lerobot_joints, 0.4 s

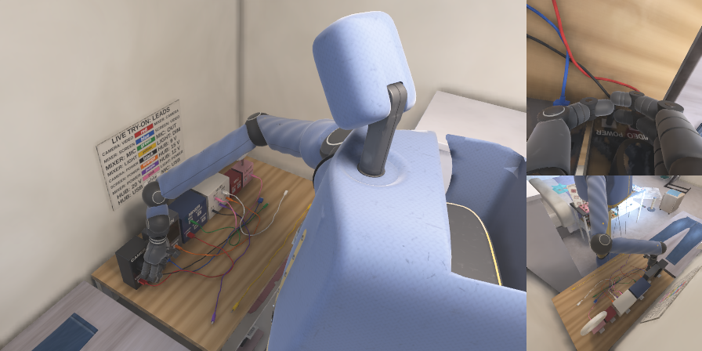R joints 56 49 -85 99 -63 -24 45, 683 -264 36, 10 11 -99, 5 99 12, 0, tips 0 -12 159, 15 3 159, -15 11 160. Torso joints 914. Base. Camera 96 514 1234, 19 -76 -61, -96 -28 4
{"j1.pos": 56.1, "j2.pos": 48.5, "j3.pos": -84.9, "j4.pos": 99.1, "j5.pos": -62.7, "j6.pos": -24.3, "j7.pos": 45.1, "grip.pos": 0, "thumb_x.pos": 0.0, "thumb_y.pos": -11.9, "thumb_z.pos": 158.7, "index_x.pos": 15.2, "index_y.pos": 3.5, "index_z.pos": 159.0, "middle_x.pos": -15.2, "middle_y.pos": 10.7, "middle_z.pos": 160.5, "t1.pos": 913.9, "forward.pos": 0.0, "left.pos": 0.0, "turn_left.pos": 0.0}

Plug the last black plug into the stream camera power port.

{"j1.pos": 56.4, "j2.pos": 48.2, "j3.pos": -84.7, "j4.pos": 97.9, "j5.pos": -63.2, "j6.pos": -23.4, "j7.pos": 45.2, "grip.pos": 0, "thumb_x.pos": 0.0, "thumb_y.pos": -6.7, "thumb_z.pos": 155.5, "index_x.pos": 15.2, "index_y.pos": 2.3, "index_z.pos": 157.8, "middle_x.pos": -15.2, "middle_y.pos": 4.4, "middle_z.pos": 157.5, "t1.pos": 913.8, "forward.pos": 0.1, "left.pos": 0.0, "turn_left.pos": 0.0}
